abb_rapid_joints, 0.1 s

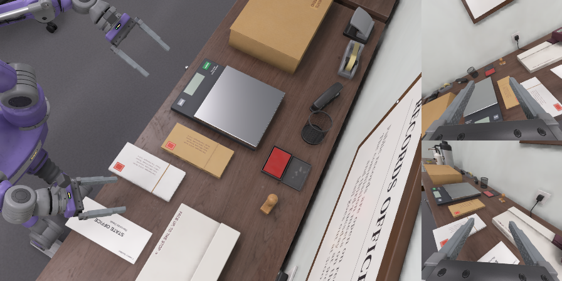R joints -1 -15 103 66 45 96, 444 -11 199, 64 66 -40, 74 -67 7, 80. L joints 44 -32 69 66 46 86, 364 322 353, 89 0 -46, -17 -93 -33, 80. Torso joints 229. Camera 767 -311 1274, -15 46 -87, 88 46 10
T_ROB_R: MoveAbsJ [-1.5,-14.9,102.6,66.4,44.7,95.8], vmax, fine, tool0;
T_ROB_R: g_MoveTo 80.0;
T_ROB_L: MoveAbsJ [43.5,-32.4,68.8,65.8,46.1,85.7], vmax, fine, tool0;
T_ROB_L: g_MoveTo 80.0;
Set_torso [229.3];

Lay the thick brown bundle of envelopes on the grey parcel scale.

T_ROB_R: MoveAbsJ [-1.5,-15.1,101.4,66.8,44.4,95.1], vmax, fine, tool0;
T_ROB_L: MoveAbsJ [43.6,-32.2,68.0,66.5,46.0,85.2], vmax, fine, tool0;
Set_torso [206.4];
